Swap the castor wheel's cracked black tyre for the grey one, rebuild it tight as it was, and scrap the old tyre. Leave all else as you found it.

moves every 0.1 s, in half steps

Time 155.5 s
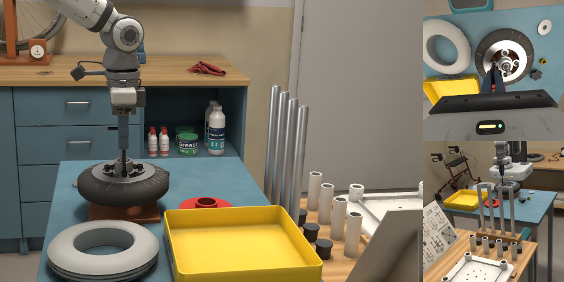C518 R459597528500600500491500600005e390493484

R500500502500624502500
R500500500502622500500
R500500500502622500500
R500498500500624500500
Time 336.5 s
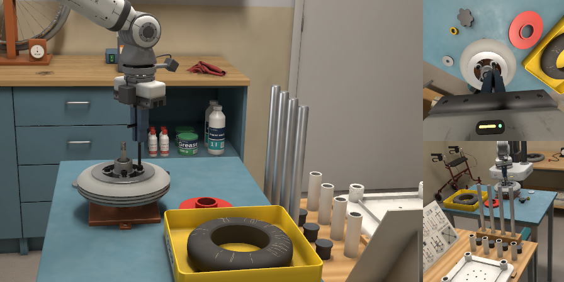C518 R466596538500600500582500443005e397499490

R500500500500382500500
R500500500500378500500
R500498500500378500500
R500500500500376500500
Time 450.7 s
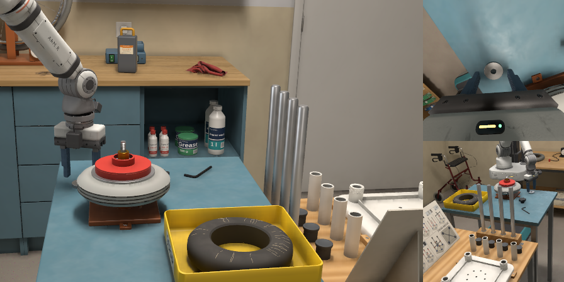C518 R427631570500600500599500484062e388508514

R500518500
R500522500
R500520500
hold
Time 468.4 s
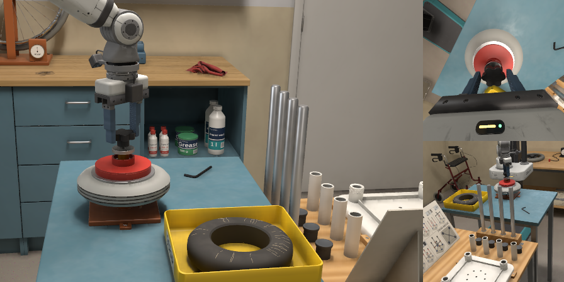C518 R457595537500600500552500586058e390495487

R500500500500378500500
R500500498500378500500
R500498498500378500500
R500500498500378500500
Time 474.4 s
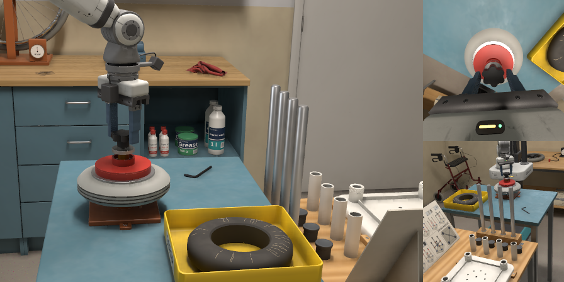C518 R457595536500600500576500434058e391495487

R498500500500452500500
R498500500500408498500
R500500500500384498500
R500498500500378500500
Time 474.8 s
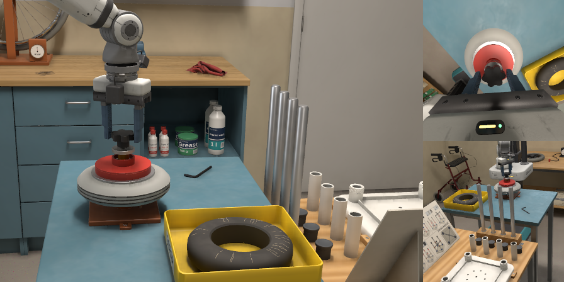C518 R457596537500600500598500482058e390495487

R500500500500376500500
R500500500500378500500
R498500500500378500500
R498500500500378500500
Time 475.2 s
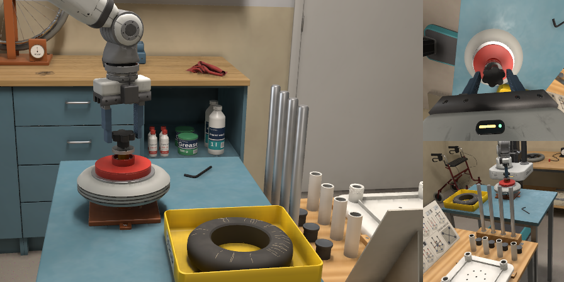C518 R457595537500600500583500555058e390495487

R500500498500378500500
R500498498500378500500
R500498500500376500500
R500500500500376498500
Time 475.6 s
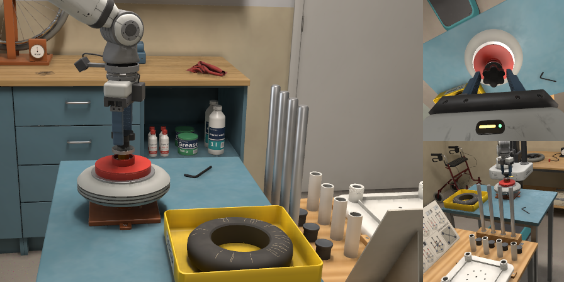C518 R457595536500600500511500599058e390495487

R500500500500378498500
R500500498500378500500
R500498500498378500500
R500500500500378500500
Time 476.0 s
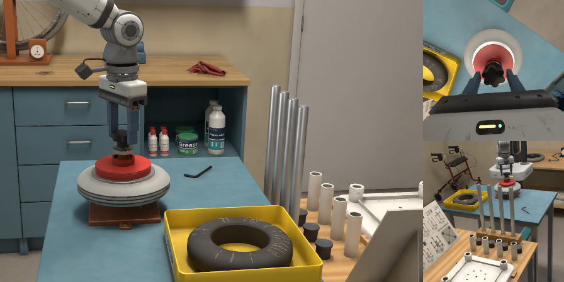C518 R457595536500600500424500564058e390495487

R500500500500378498500
R500500498500378498500
R500498500500376500500
R500500500500376500500
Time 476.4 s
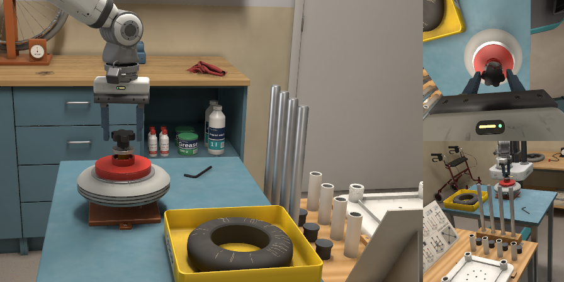C518 R457595536500600500402500483058e390495487

R502500500500378500500
R500500500500378498500
R500500500500378498500
R500500500500386500500
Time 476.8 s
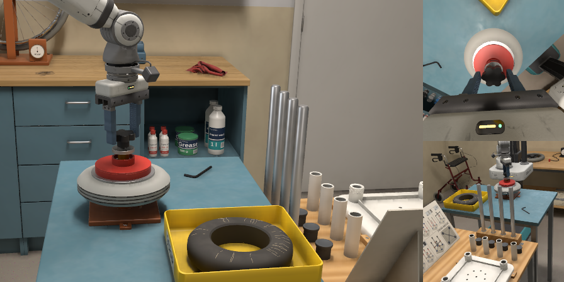C518 R457596536500600500450500413058e390495487

R500498500500426500500
R500500500500470500476
hold
hold
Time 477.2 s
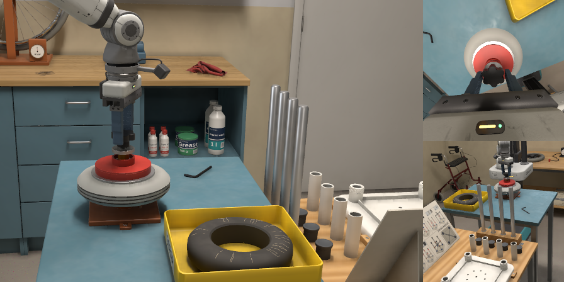C518 R457596536500600500481500402047e391495487

hold
hold
hold
R500500500500548500500
R500500500500596500500
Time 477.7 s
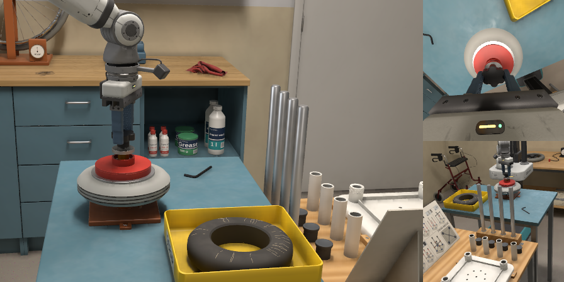C518 R457596536500600500470500405046e391495487

R500500500500620500500
R500500500500622500500
R500500500500624500500
R500500500500624500500
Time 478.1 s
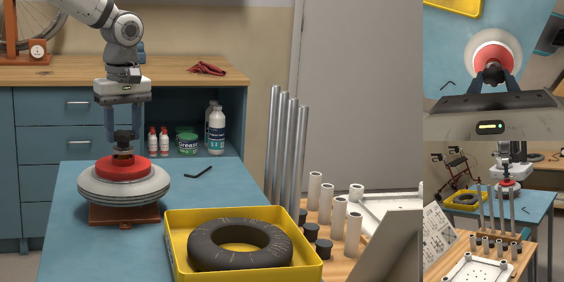C518 R457596536500600500408500461046e390495487

R498500500500622500500
R498500500500622500500
R498500500500622502500
R498500500502624500500
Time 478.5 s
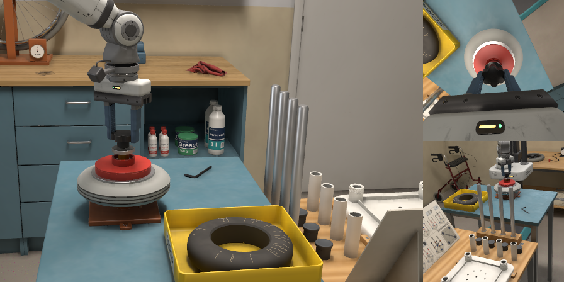C518 R457596536500600500406500535046e390495487

R498500500502624500500
R498500500502622502500
R498500500502622500500
R498500500502624500500
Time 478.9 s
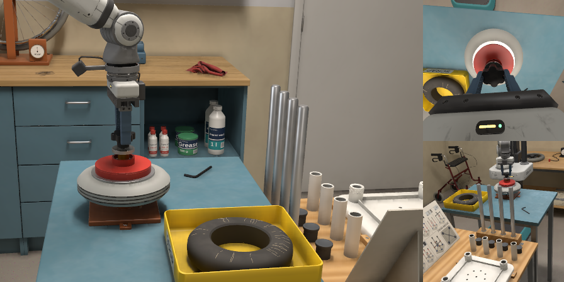C518 R457596536500600499477501597046e390495487

R498500500502624500500
R498500500502622500500
R498500500502622500500
R498500500502624500500
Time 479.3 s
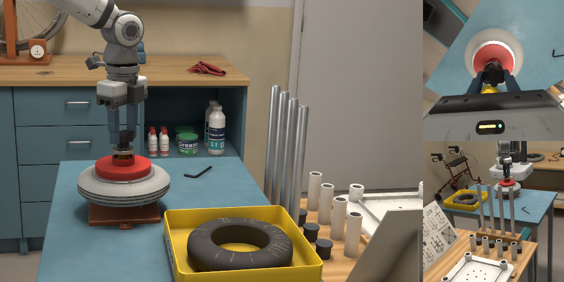C518 R457596536500600499560501580046e391495488

R498500500502624500500
R498500500502622500500
R500500500502622500500
R500500500502622500500
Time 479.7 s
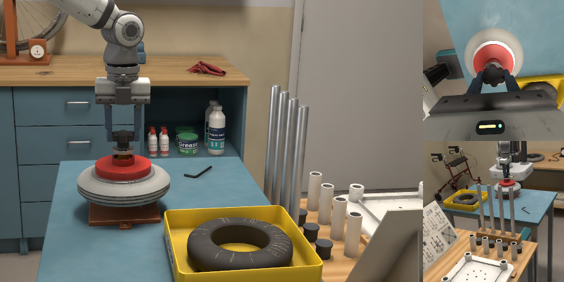C518 R457596536499600499600501505046e391495488

R500500500502624500500
R500500500500616500500
R500500500500574500500
R500500500500530498512
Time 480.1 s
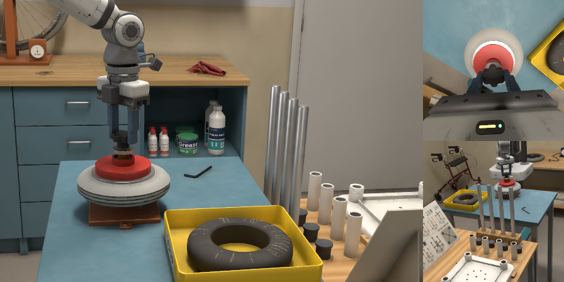C518 R457596536499600500577500436046e391495488

hold
hold
hold
hold
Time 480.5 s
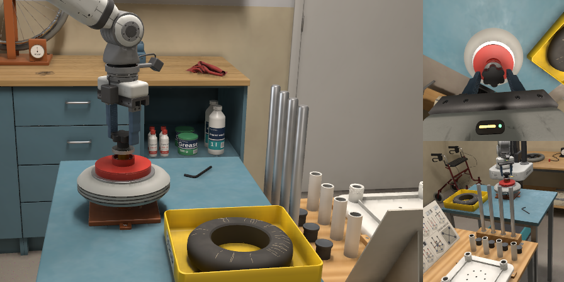C518 R457596536500600500575500434058e391495488

R500498500
R500498500500492500500
R500498500500452500500
R500500500500408500500
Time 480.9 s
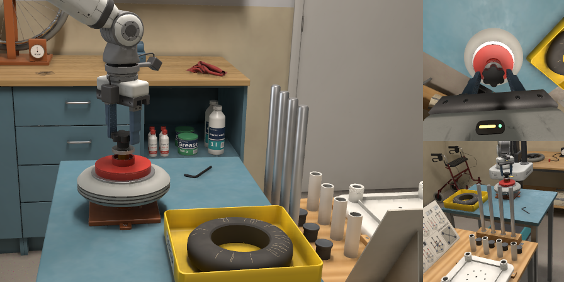C518 R457596536500600500583500444058e391495488

R498500500500382500500
R498500500500378500500
R500500500500378500500
R500500500500378500500
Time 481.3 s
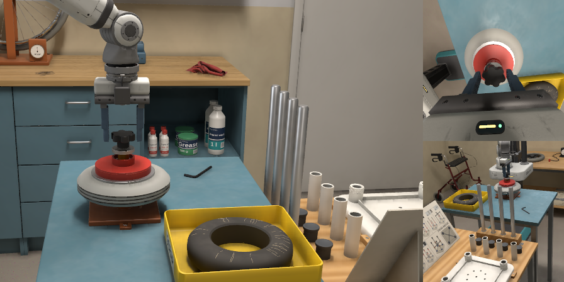C518 R457596537500600500597500526058e390495487

R500500500500376500500
R498498500500376500500
R500498498500378500500
R500500498500378500500
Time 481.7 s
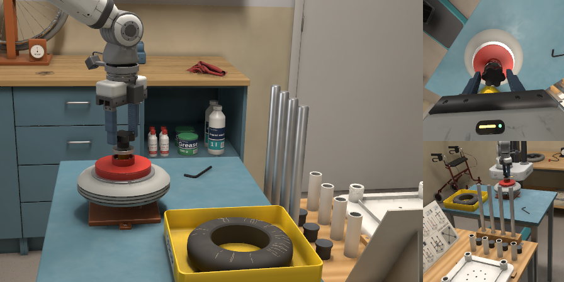C518 R457596536500600500542500591058e390495487

R500500500500378500500
R500500500500378500500
R500500500500378498500
R500500498500378498500
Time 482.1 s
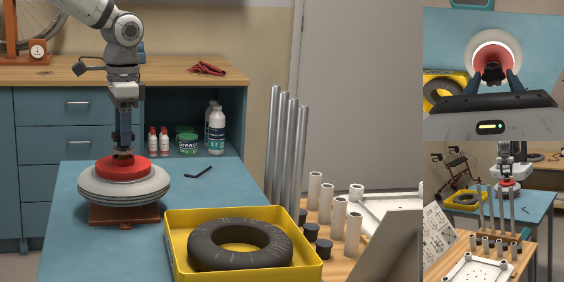C518 R457596536500600500458500591058e391495487

R500500500500376500500
R500500500498376500500
R500500500500378500500
R500498500500378498500
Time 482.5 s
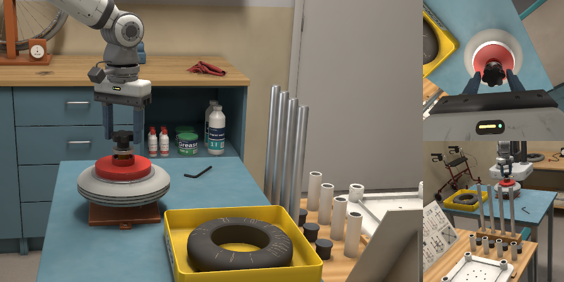C518 R457596536500600500403500526058e391495487

R500498498500378498500
R500500500500378500500
R500500500500378500500
R500500500500378500500
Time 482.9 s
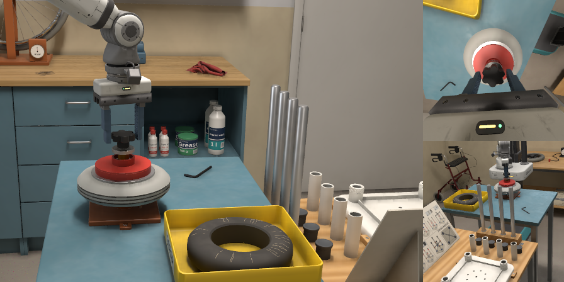C518 R457596536500600500418500443058e391495487

R500498500500376498500
R500500500500384498500
R500500500500426500500
R500500500500470500476
